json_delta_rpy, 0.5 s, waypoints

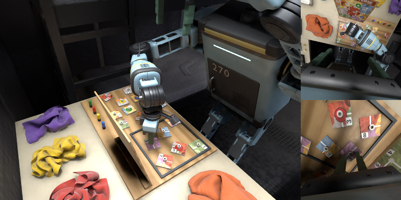R 497 -12 51, 0 0 -100, 71 70 0, 28. L 432 -19 479, 0 0 -100, 0 -100 0, 110. Base. Camera 786 416 637, -43 -67 -61, -84 54 1

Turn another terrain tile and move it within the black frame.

{"right": {"position": {"x": -1.4, "y": 0.4, "z": -15.4}, "rotation": {"roll": -0.3, "pitch": -0.3, "yaw": 0.0}}}
